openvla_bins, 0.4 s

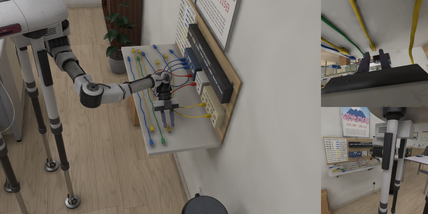R 40 85 1593, 14 99 1, 96 -14 24, 27. Base. Camera 1988, 8 -72 -69

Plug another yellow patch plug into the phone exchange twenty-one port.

127 134 133 128 128 128 62 128 128 128
